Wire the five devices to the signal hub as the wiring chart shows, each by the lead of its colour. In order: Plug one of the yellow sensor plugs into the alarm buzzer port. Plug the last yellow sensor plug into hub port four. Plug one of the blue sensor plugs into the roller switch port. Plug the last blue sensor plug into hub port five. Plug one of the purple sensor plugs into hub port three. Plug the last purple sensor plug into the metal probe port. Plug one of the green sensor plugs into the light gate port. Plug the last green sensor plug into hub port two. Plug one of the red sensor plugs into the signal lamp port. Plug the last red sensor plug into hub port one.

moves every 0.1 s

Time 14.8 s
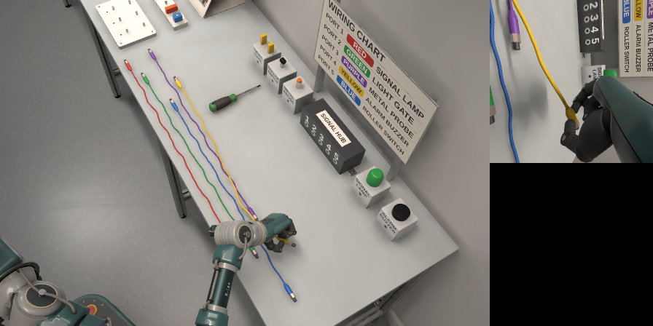C559 R530803373554581477540499591003t518534606i519559607m506545563r490543556l478542551e471768284

R497494493500480500500t501512494i502488493
R496494493501479500500t501514493i502487492
R497494493501479500500t501515491i503485490
R497495493500479501500
R497495493500479501500t502516491i503484490
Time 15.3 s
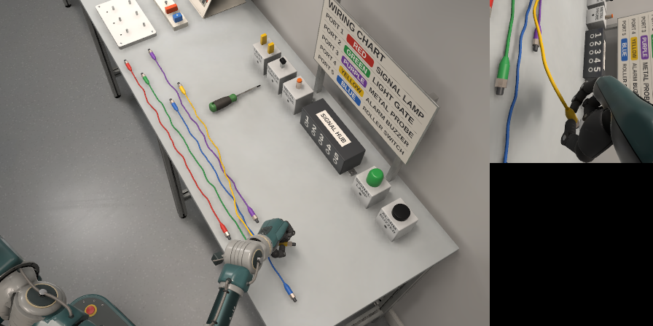C559 R529800371559581498505499600002t517535606i520559608m506545563r490543556l478542551e467761274

R497495493500479500500
R497494493500479500500
R497494493500479500500t502515492i502484491
R497494494501479500500
R498494493501479500500
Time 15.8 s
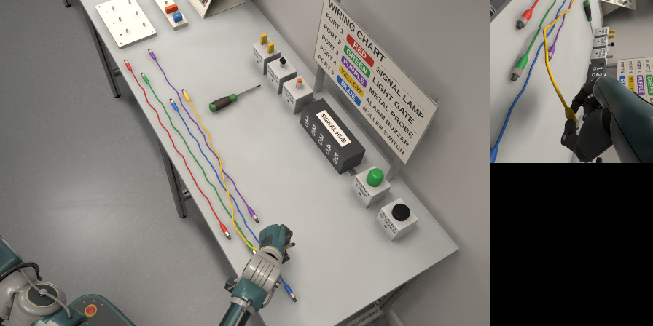C559 R528797368557580519470499595002t517535606i519559608m506545563r490543556l478542551e465758269

R498494494500479500500t502514493i502486491
R497494495500480500500t501509495i501490494m500500499
R497494496500483500500t501507496i501492495
R498495496500487500500
R498497498501491500500m500500501
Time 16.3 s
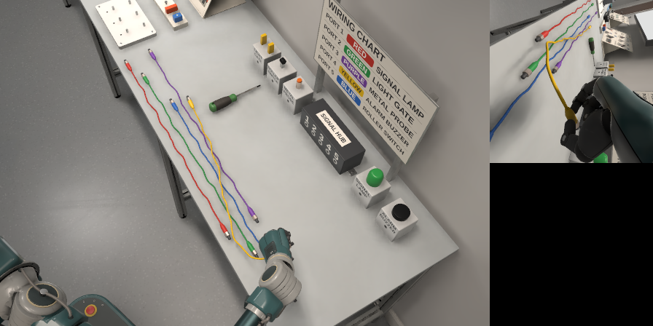C559 R528795366549580534444499583003t518534606i519559608m506545562r490543556l478542551e465759271

Rt501508497
R498499500
hold
hold
hold
B502499500
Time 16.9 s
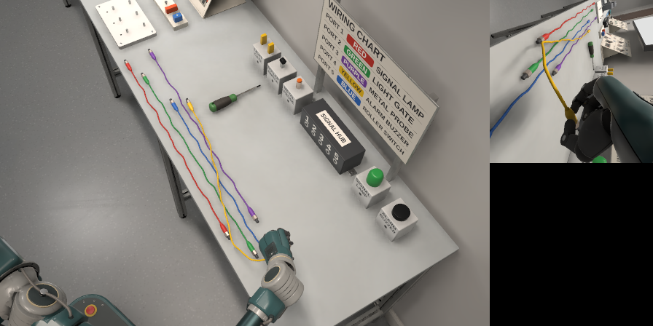C559 R528795366549580536442498582003t518534606i519559608m506545563r490543556l478542551e466759271

B508497498
B519494496
B530491493
B540487492
B547484490
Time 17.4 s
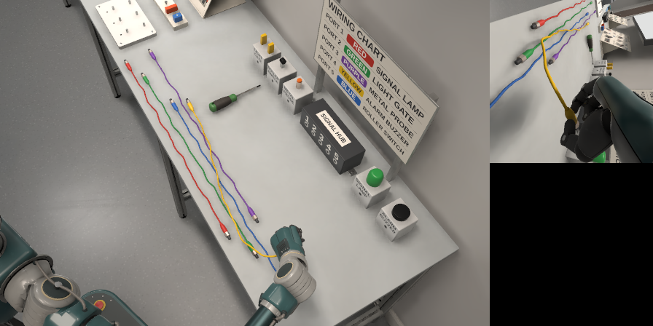C559 R537795369549580535444498583003t518534606i519559608m506545563r490543556l478542551e474759275

B553482489
B556482487
B557481487
B555482488
B551483489
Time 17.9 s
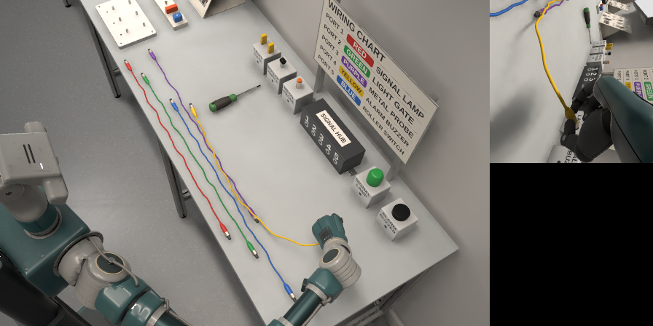C559 R565795376551580533447498585003t518534606i519559608m506545563r490543556l478542551e497759285

B546485490
B539487491
B530490493
B520494496
hold
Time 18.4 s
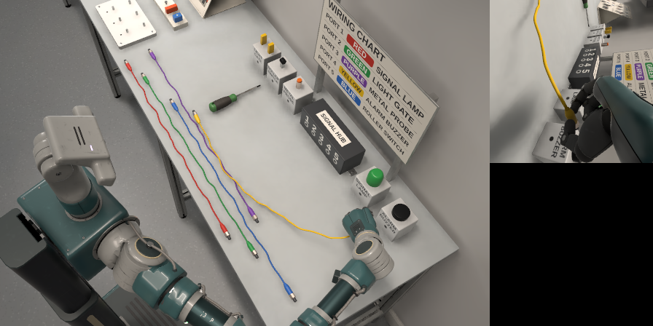C559 R583795380551580531450498586003t518534606i519559608m506545563r490543556l478542551e512759291

hold
hold
hold
hold
hold
